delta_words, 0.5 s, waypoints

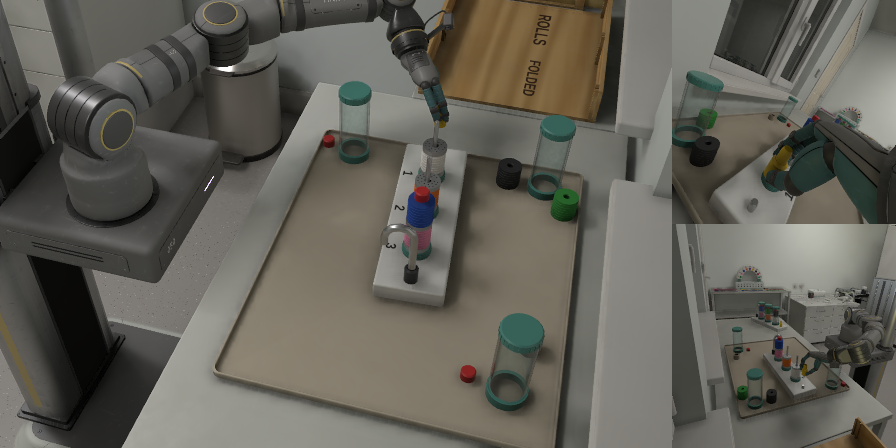R 177 847 1129, 34 89 -30, -1 -31 -95, 15, tips 13 25 104, 20 53 105, 5 52 104. Base. Camera 969, 0 70 71, 100 0 0

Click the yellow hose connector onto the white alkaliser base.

R down 42 tipaway 0 close 15t502520493i498490497m500492497 B500500500
